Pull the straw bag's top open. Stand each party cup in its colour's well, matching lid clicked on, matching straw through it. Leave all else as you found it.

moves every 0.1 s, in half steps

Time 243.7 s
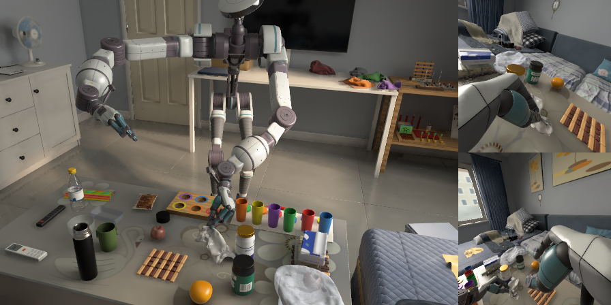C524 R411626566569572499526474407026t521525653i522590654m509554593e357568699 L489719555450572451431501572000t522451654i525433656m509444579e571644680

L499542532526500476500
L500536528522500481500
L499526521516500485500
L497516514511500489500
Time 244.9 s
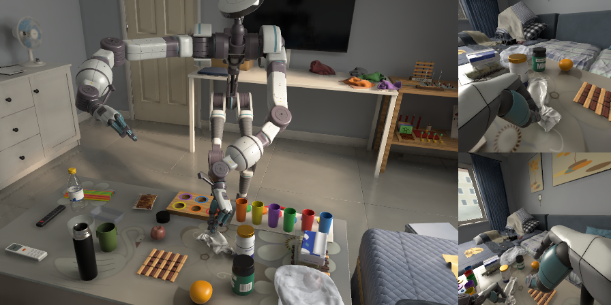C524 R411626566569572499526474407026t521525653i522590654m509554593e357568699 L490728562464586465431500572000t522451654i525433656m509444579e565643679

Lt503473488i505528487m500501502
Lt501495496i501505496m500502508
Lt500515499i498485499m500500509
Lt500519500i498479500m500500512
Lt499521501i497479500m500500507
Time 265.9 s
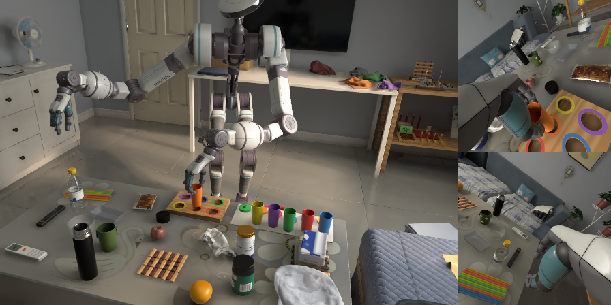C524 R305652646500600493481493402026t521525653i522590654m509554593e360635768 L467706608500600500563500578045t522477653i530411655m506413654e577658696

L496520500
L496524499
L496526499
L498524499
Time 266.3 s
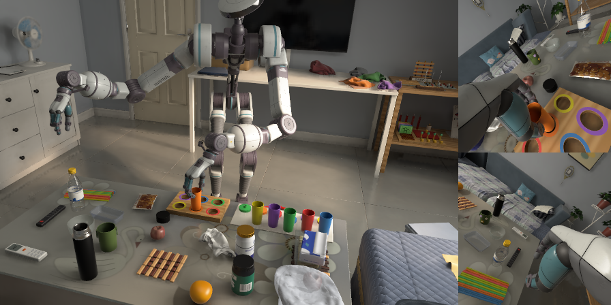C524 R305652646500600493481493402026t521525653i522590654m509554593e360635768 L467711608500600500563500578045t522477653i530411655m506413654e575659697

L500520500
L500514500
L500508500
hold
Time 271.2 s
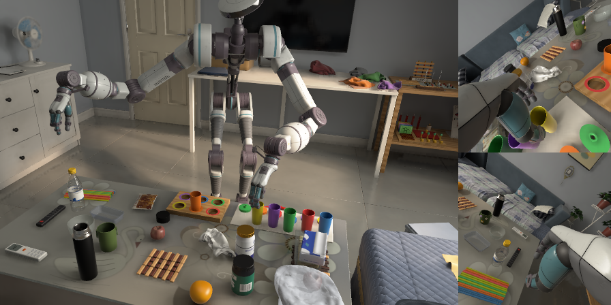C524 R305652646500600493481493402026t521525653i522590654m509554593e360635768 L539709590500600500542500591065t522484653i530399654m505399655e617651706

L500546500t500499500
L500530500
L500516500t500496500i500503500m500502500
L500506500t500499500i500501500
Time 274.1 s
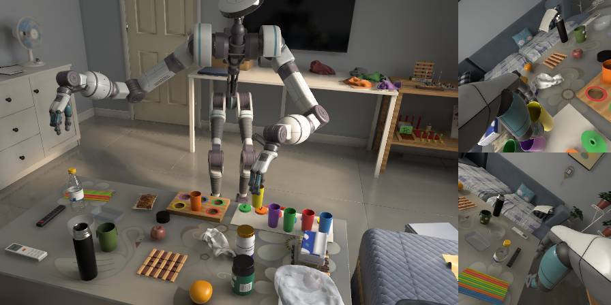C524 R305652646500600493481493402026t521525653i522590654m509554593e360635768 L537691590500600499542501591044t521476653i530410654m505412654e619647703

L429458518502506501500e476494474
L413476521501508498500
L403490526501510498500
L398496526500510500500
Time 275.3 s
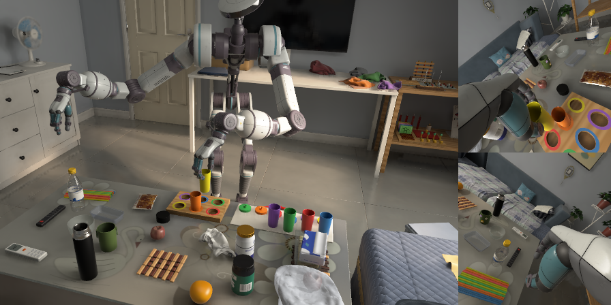C524 R305652646500600493481493402026t521525653i522590654m509554593e360635768 L475684606500600500560500580044t521476653i530410654m505412654e584652690

L398500528500510500500e431498485
L403502526499510502500e434496488
L415514522499508502500e440500495
L429530518499506502500e448506502
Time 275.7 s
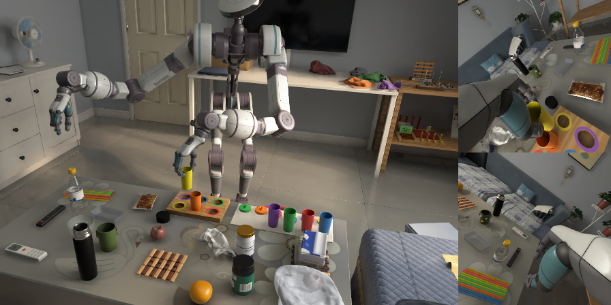C524 R305652646500600493481493402026t521525653i522590654m509554593e360635768 L454685611500600500566500575044t521476653i530410654m505412654e569651687

L452550514500504500500
L472564507
L489568502
L497562501
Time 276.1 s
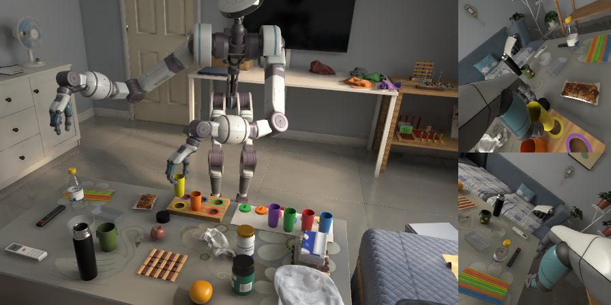C524 R305652646500600493481493402026t521525653i522590654m509554593e360635768 L447698613500600500567499574044t521476653i530410654m505412654e563654690

L502546501
L502532501
L500514500
hold
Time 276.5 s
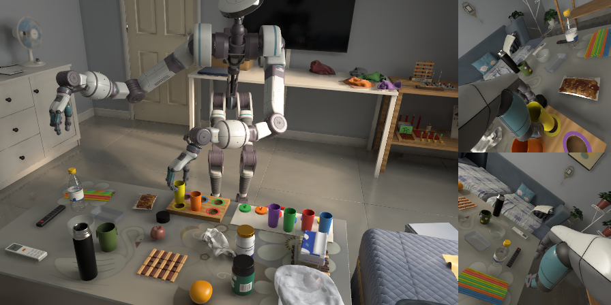C524 R305652646500600493481493402026t521525653i522590654m509554593e360635768 L447705614500600500567500574044t521476653i530410654m505412654e562656693

hold
hold
L500506500
L500512500
L498520499
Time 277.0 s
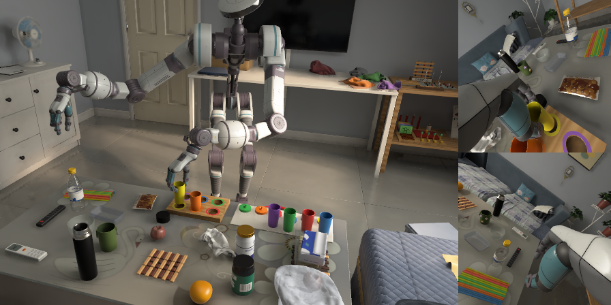C524 R305652646500600493481493402026t521525653i522590654m509554593e360635768 L447707614500600500567500574044t521476653i530410654m505412654e562657693

L498524499
L500526500
L500524500e502502501
L500520500
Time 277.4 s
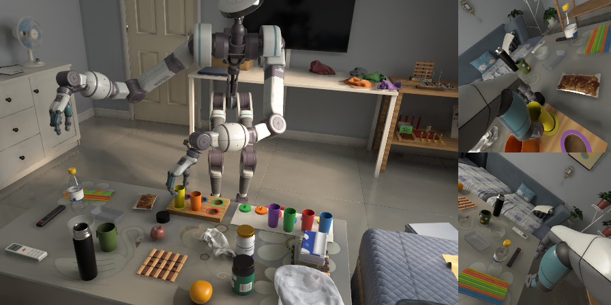C524 R305652646500600493481493402026t521525653i522590654m509554593e360635768 L447712613500600500567500574044t521476653i530410654m505412654e561657694

L500514500
L500508500
hold
hold
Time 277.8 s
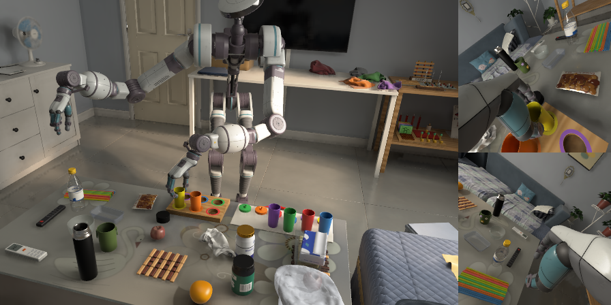C524 R305652646500600493481493402026t521525653i522590654m509554593e360635768 L447714613500600500567500574044t521476653i530410654m505412654e561658694

hold
L500506500
L500514500t500493499i499506499
Lt500498500i500502500m500501500
Lt500501500i500499500m500499500
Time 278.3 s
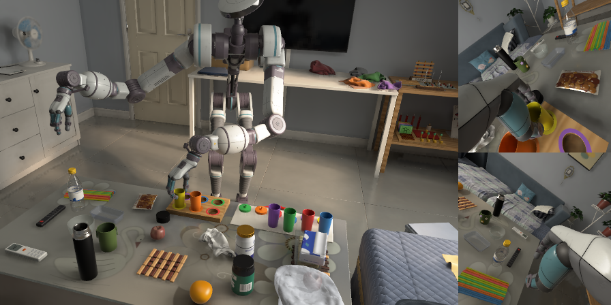C524 R305652646500600493481493402026t521525653i522590654m509554593e360635768 L447716613500600500567500574045t521477653i530410655m505412654e561658694

hold
L500500500i500499500m500499500
Lt500501500i500499500m500499500
Lt500503500i500497500m500497500
Lt500507500i500493500m500491500
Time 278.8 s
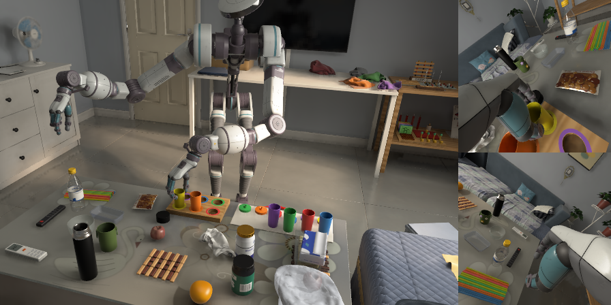C524 R305652646500600493481493402026t521525653i522590654m509554593e360635768 L447716613500600500567500574050t521479653i530408655m505410654e561658694

Li500493500m500491500
Lt501503500
hold
hold
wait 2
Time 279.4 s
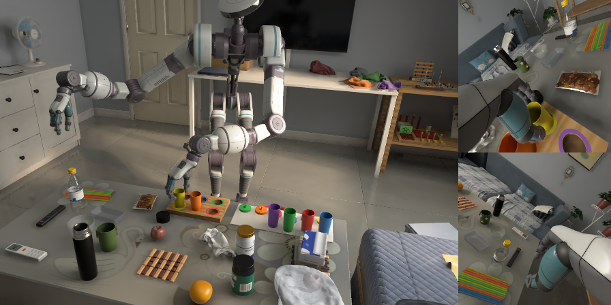C524 R305652646500600493481493402026t521525653i522590654m509554593e360635768 L447716613500600500567500574062t521484653i530401655m505401655e561658694

L500490500
L500478500t500501500i500499500m501499500
L503460499t500503500i500497500m501497500
L507448498
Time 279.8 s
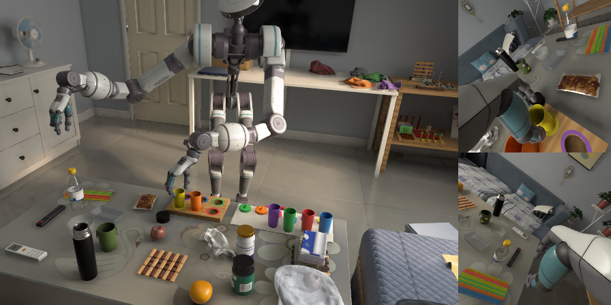C524 R305652646500600493481493402026t521525653i522590654m509554593e360635768 L447710613500600500567500574066t521485653i530399655m506399655e562657694

L521444495t500502500m500498500
L540452489500496500500
L564466483500494500500e551492494
L580482479500492500500e562494500
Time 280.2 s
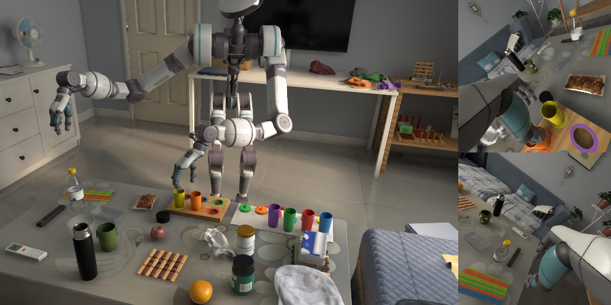C524 R305652646500600493481493402026t521525653i522590654m509554593e360635768 L457700611500600499565501576068t521486653i530398655m506398654e569656692

L595492476500492500500e570496507
L601500476502490501500e570498511
L604500473502490501500
L604502473500490500500
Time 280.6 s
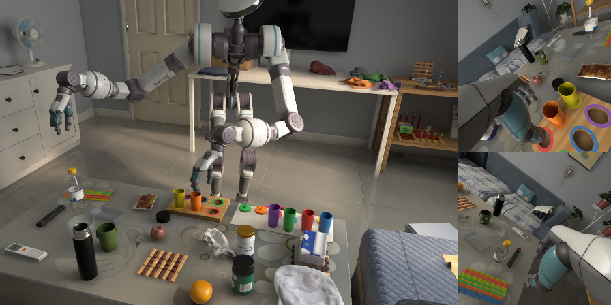C524 R305652646500600493481493402026t521525653i522590654m509554593e360635768 L479700605499600499559501581068t521486653i530398655m506398654e584655694

L604500473501490498500
L604502473501490498500
L602500472500490500500e566488512
L604502473500490500500
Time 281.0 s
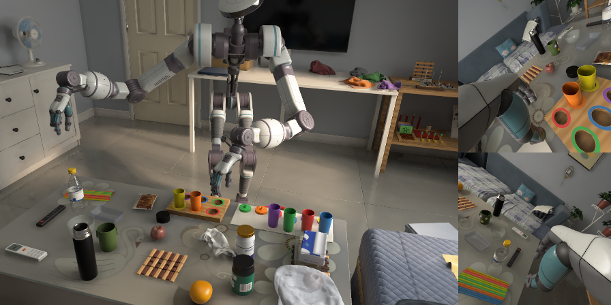C524 R305652646500600493481493402026t521525653i522590654m509554593e360635768 L501700599500600499553501585068t521486653i530398655m506398654e598654698

L604500473500490500500
L603502475500490500500
L604500473500490500500
L604500473501490498500
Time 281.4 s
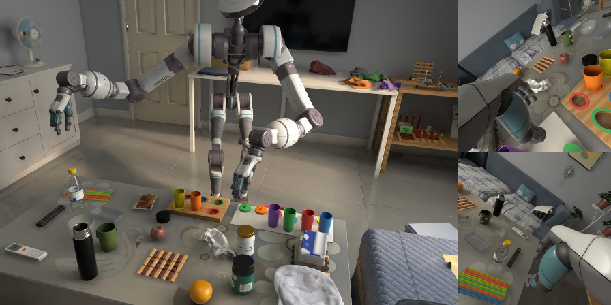C524 R305652646500600493481493402026t521525653i522590654m509554593e360635768 L523700594499600499547501588068t521486653i530398655m506398654e611651702

L604500473501490498500e553476511
L604502473500490500500
L604500473500490500500
L603502475500490500500
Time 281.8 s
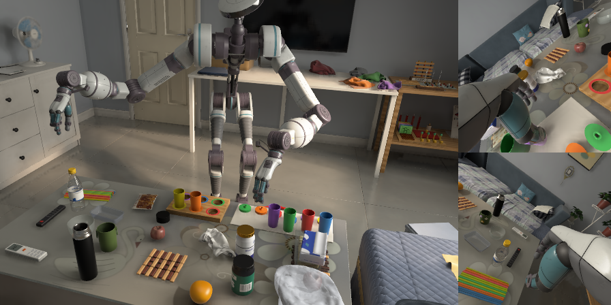C524 R305652646500600493481493402026t521525653i522590654m509554593e360635768 L546700588500600500540500592068t521486653i530398655m506398654e622647705

L604500473500490500500
L604500473500492500500
L604500473500490500500
L602500472500490500500e534476506
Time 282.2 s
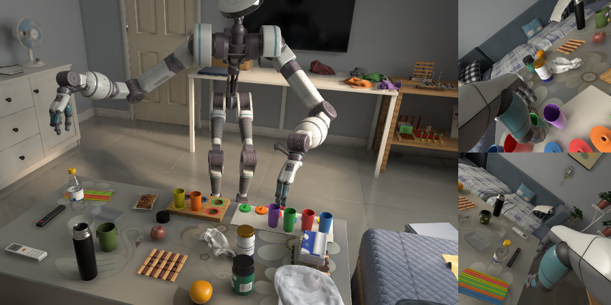C524 R305652646500600493481493402026t521525653i522590654m509554593e360635768 L568700582499600500533501594068t521486653i530398655m506398654e629643708

L602502474501490498500e533474504
L602502474501490498500
L588504477500492500500
L573506480500494500500
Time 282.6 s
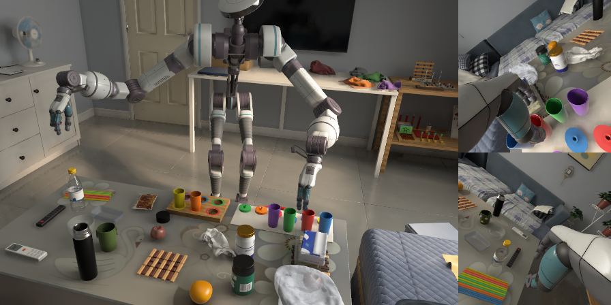C524 R305652646500600493481493402026t521525653i522590654m509554593e360635768 L588701577500600500528500596068t521486653i530398655m506398654e635638708

L550510487498496499500
L531510492
L513506499
L504502500500498500500
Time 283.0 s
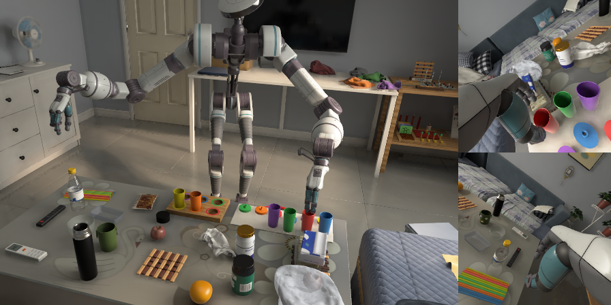C524 R305652646500600493481493402026t521525653i522590654m509554593e360635768 L594702576500600500526501596068t521486653i530398655m506398654e636638709

hold
hold
L499512497
L497528497t500497500i500502500m500502500
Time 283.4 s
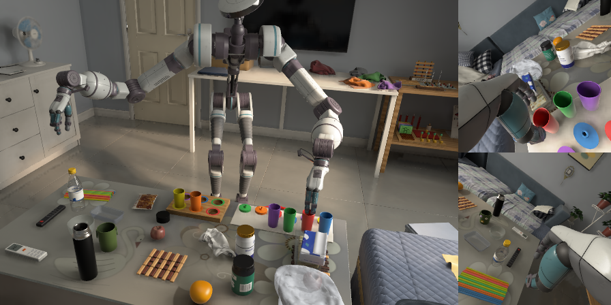C524 R305652646500600493481493402026t521525653i522590654m509554593e360635768 L594704575500600500526500597068t521486653i530398655m506398654e636638709

L496544499t500498500i500501500m500501500
L498552499t500495500i499503500m500502500
L500546500t500499500i500501500
L500534500t500499500i500501500
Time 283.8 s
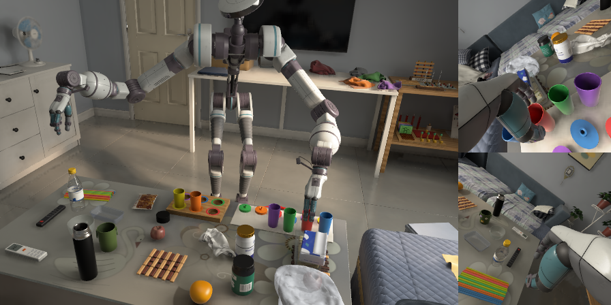C524 R305652646500600493481493402026t521525653i522590654m509554593e360635768 L594714575499600500526500597062t522483653i530400655m506400655e632641708

L500516500t500495500i500503500m500502500
Lt500499500i500501500m500501500
Lt500496500i500503500m500502500
Lt499500500
Lt500496500i500505500m500505500
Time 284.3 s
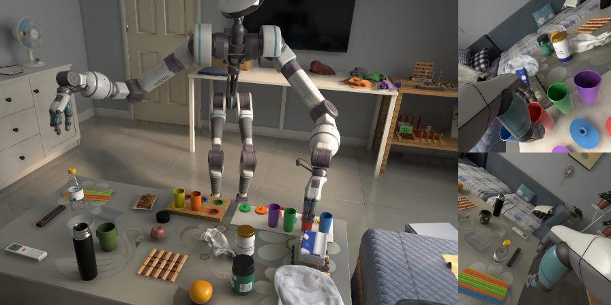C524 R305652646500600493481493402026t521525653i522590654m509554593e360635768 L594715575500600500526500597057t522480653i530403655m506402655e631642708

Lt500496500i500505500m500505500
Li500505500m500505500
Lt500496500i500505500m500505500
Lt500501500i500501500m500505500
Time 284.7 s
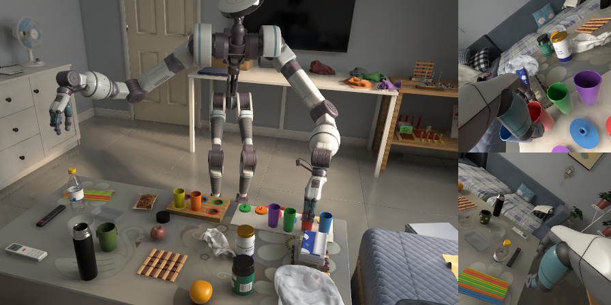C524 R305652646500600493481493402026t521525653i522590654m509554593e360635768 L594715575500600500526500597048t522477653i530408655m506408655e632642708

Lm500505500
Lt500499500i500501500m499500500
Lt500494499i500504499
Lt500490499i500506499m500500499
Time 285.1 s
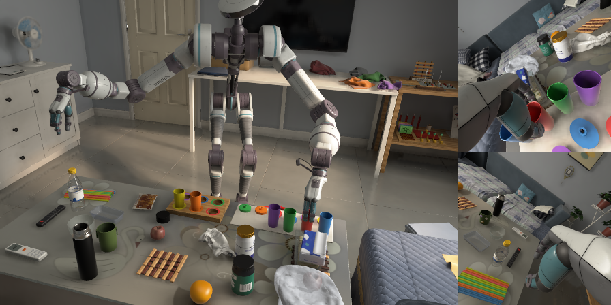C524 R305652646500600493481493402026t521525653i522590654m509554593e360635768 L594715575500600500526500597047t521477653i530409655m505410655e632642708

Lt500489499i500507499m501503499
hold
Lt501491499
Li499507499
hold
L500498500
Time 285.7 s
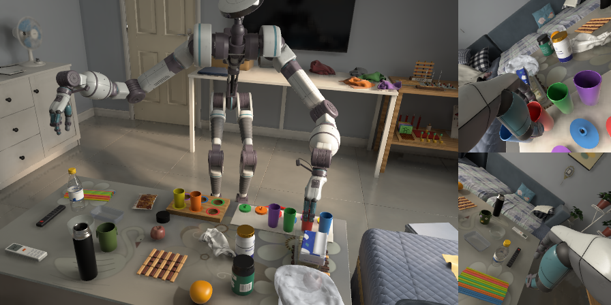C524 R305652646500600493481493402026t521525653i522590654m509554593e360635768 L594715575500600500526500597045t521476653i530410655m506410654e632642708

L500488500
L500474500
L500450500
L500430500e524474498
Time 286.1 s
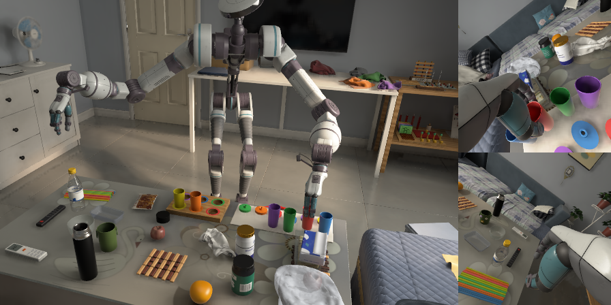C524 R305652646500600493481493402026t521525653i522590654m509554593e360635768 L594707575500600499526501597045t521476653i530410655m506410654e633640709

L496410500e529468496
L490404505
L471414508502502501500
L453432512502504501500
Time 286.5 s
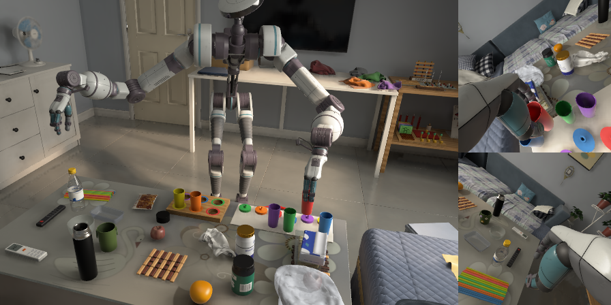C524 R305652646500600493481493402026t521525653i522590654m509554593e360635768 L590689577500600500526500596045t521476653i530410655m506410654e639635708

L429456518500508500500
L412478523500510500500t502490499i500507499m499503500
L400492527502510501500
L396498527502510501500e471514485
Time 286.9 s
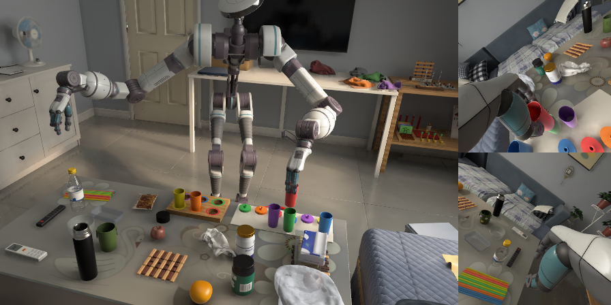C524 R305652646500600493481493402026t521525653i522590654m509554593e360635768 L570684582500600500533500594045t522476654i530409655m505410655e635636706

L393500528500510500500e470516484
L396500527500510500500e465518485
L393500528500510500500e461520483
L396498527500510500500
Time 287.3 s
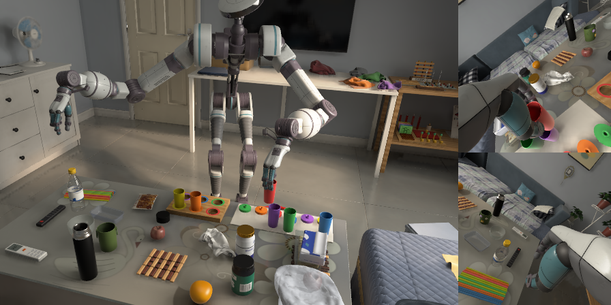C524 R305652646500600493481493402026t521525653i522590654m509554593e360635768 L548684588500600499540501592045t522476654i530409655m505410655e628640703

L396500527502510501500
L396500527502512501500
L396500527500510500500
L395500529499510502500
